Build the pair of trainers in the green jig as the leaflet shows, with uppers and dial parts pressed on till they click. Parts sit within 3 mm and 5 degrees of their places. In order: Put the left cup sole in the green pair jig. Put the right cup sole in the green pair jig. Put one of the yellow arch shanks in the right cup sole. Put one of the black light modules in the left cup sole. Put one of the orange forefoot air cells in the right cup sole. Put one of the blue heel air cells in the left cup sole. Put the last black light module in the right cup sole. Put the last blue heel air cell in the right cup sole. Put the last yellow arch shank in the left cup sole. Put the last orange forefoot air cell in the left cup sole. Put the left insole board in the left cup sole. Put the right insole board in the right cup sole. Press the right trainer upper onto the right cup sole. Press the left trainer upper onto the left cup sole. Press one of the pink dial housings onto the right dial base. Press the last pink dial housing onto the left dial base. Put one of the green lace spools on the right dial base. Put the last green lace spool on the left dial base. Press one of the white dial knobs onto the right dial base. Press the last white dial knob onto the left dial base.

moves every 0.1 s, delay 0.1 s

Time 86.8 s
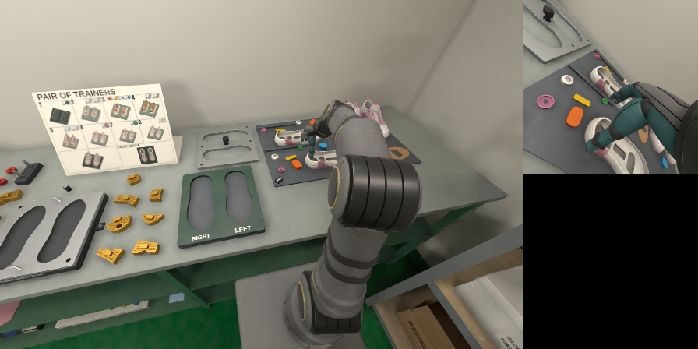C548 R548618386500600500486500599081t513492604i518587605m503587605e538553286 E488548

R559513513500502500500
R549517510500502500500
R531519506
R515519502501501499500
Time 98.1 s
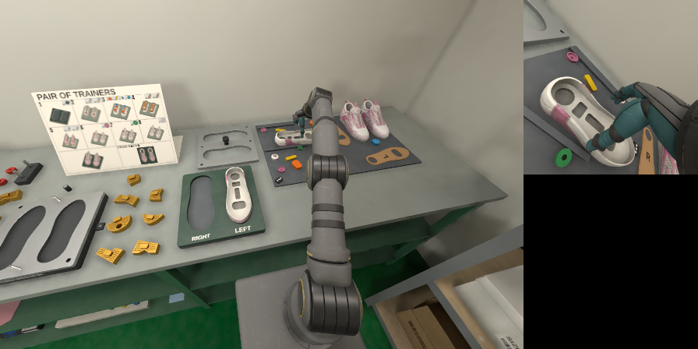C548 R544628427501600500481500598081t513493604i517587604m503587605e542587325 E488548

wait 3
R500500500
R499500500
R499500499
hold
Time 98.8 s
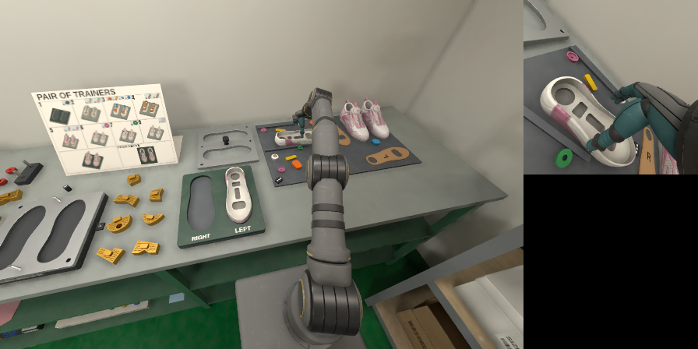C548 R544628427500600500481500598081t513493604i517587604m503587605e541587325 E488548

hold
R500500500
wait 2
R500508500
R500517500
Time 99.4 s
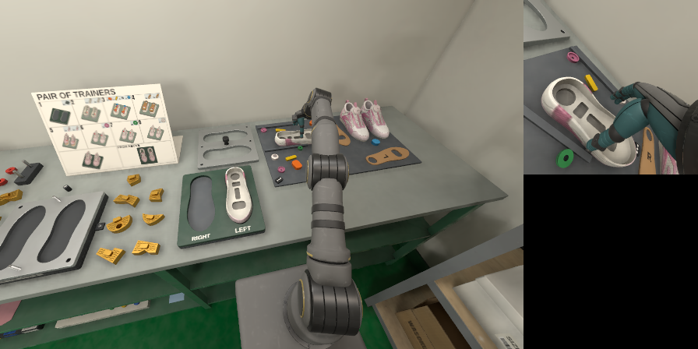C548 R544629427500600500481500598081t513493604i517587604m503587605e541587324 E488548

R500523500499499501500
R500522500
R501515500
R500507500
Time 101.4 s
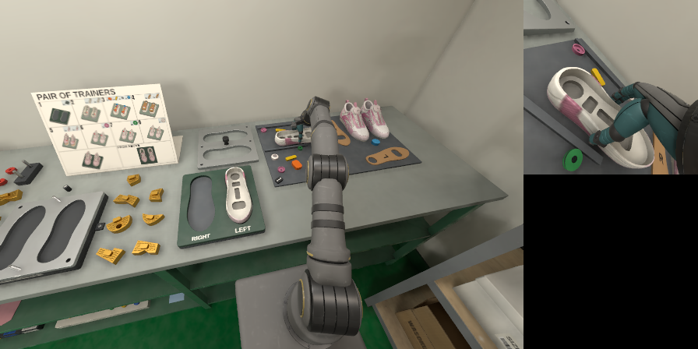C548 R543634427500600499480501598066t513501605i518578606m503581605e542587325 E488548

R500477500
R501488500
hold
hold
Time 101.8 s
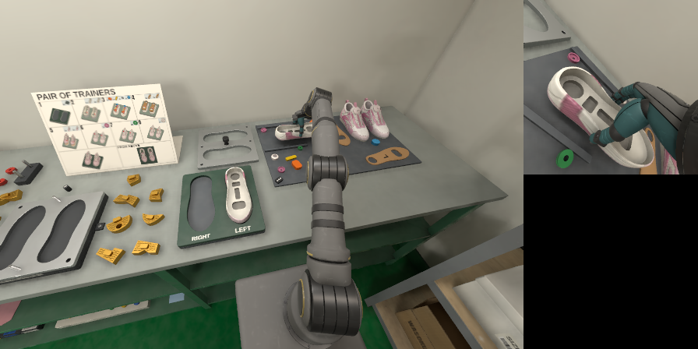C548 R543628427500600499480501598065t513502605i518578606m503580605e542588325 E488548

hold
B500501500
B500510500
B500524500
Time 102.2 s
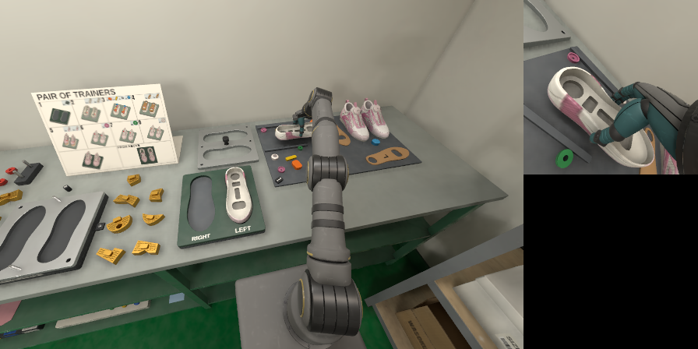C548 R543629427499600499480501598064t513502605i518578606m503580605e541589325 E488548

B500539500
B500548501
B500550501
B500544500
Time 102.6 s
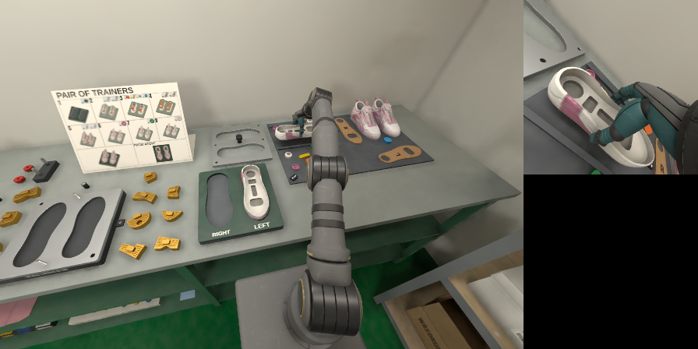C548 R544628427500600499480501598064t513502605i518578606m503580605e545588326 E488548

B500531500
B500515500
hold
hold
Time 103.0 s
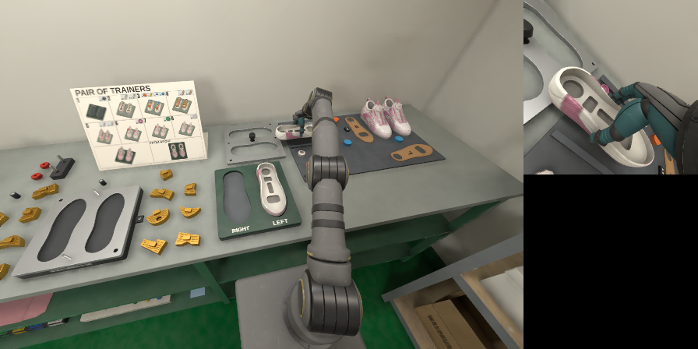C548 R544628427500600499480501598064t513502605i518578606m503580605e543588325 E488548

hold
hold
R499490498500501500500
R493482496500504500500
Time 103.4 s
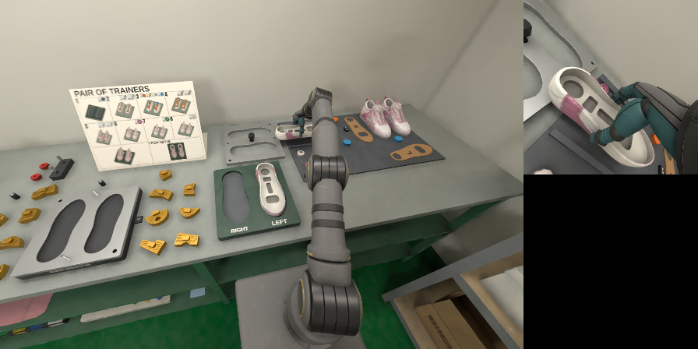C548 R544628427500600499480501598064t513503605i518578606m503580605e542588325 E488548

R473481492500514500500
R451487487500525500500
R436493479500533499500
R433497472500537499500
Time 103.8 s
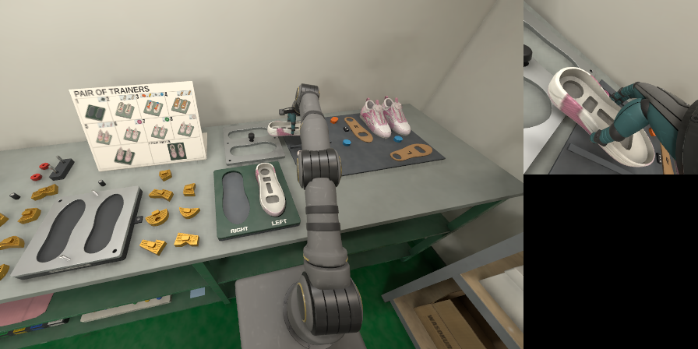C548 R532623424499600499500501600064t513503605i518578606m503580605e535581321 E488548

R437498462500538499500
R442499454501538500500
R447498446501536499500
R452499441500534499500
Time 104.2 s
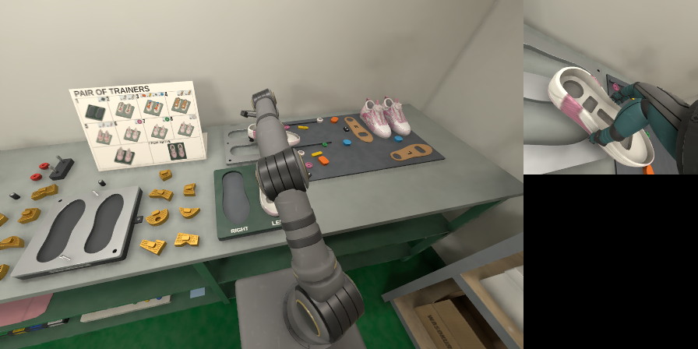C548 R510623410499600500545501589063t513503605i518578606m503580605e514572310 E488548

R457500437499533499500
R461500434499531499500
R465500432499530499500
R468500430499529499500
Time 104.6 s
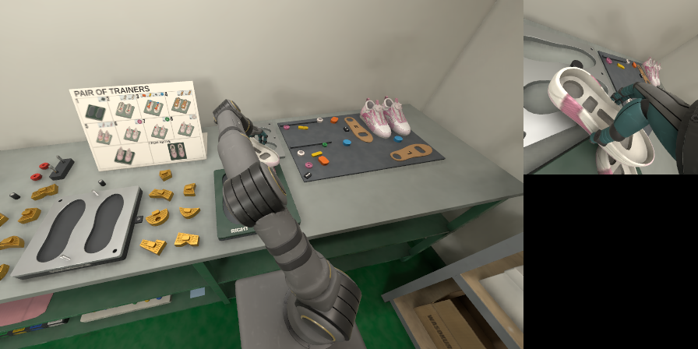C548 R494623388499600501576500565063t513503605i518578606m503580605e501569296 E488548

R471500429499528499500
R473501429499527499500e489495466
R476505433499524499500
R480510442499521499500
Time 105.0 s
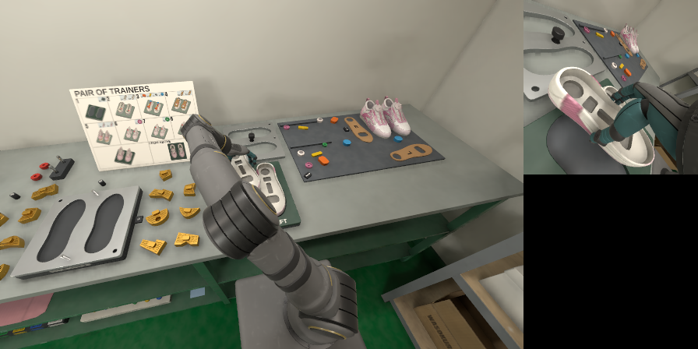C548 R484624363500600501594500535063t513503605i518578606m503580605e497566283 E488548

R488515462499514500500
R495517482
R499513495
hold
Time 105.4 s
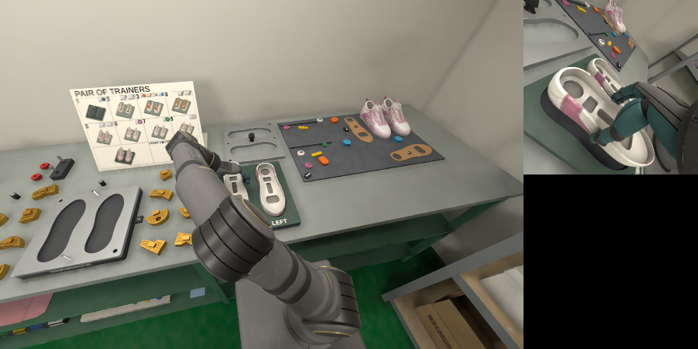C548 R480629350500600501598500520063t513503605i518578606m503580605e495565276 E488548

R501501500499500500500
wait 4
R501499501
R502499501
hold
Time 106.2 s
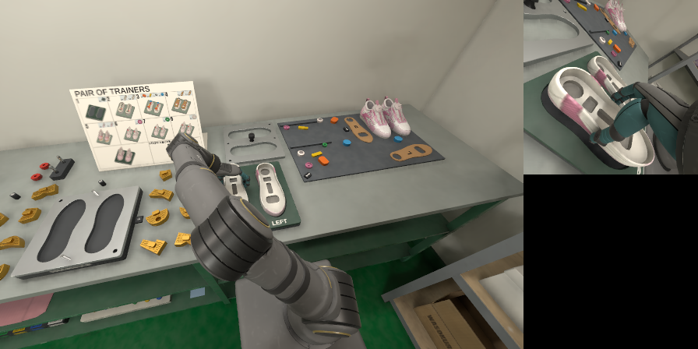C548 R480630350500600500598500520063t513503605i518577606m503580605e494566276 E488548

hold
hold
R500504500503500500500
R498509499505500501500
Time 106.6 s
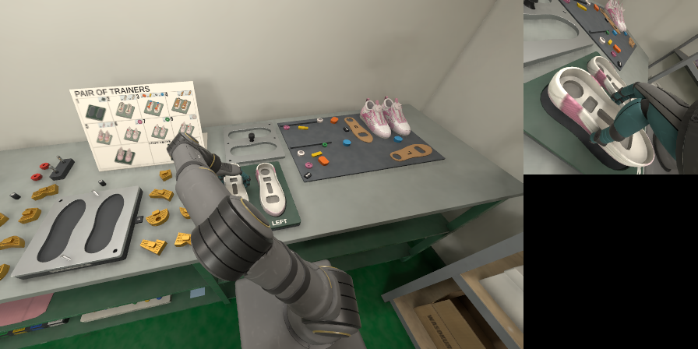C548 R480630350500600500598500520063t513503605i518577606m503580605e494566276 E488548

R498512499
R499513499
R501512500
R501509500
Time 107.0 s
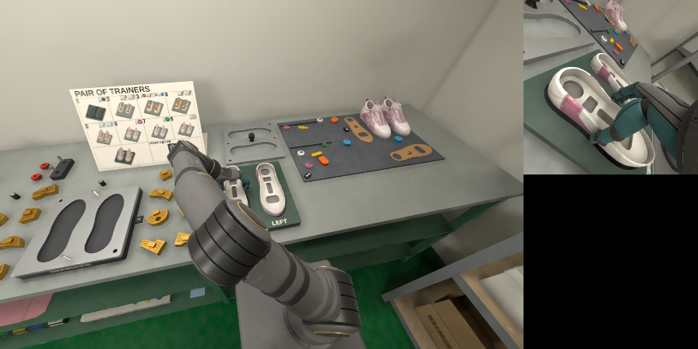C548 R479635350499600504598500520063t513503605i518577606m503580605e493567275 E488548

R501505501
R501502501t501503500
Rt500501500i500499500m500499500
Rt500499500i500501500m500501500
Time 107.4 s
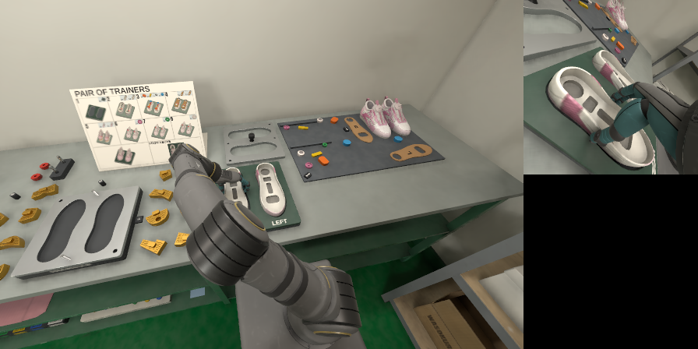C548 R479636350499600504598500520064t513502605i518577606m503580605e493567275 E488548

Rt500499500i500502500m500502500
Rt500498500i500502500m500503500
Rt500498500i500503500m500503500
R501500500t500493500i500506500m500506500
Rt500491499i500507499m500506500
hold
Rt500496499
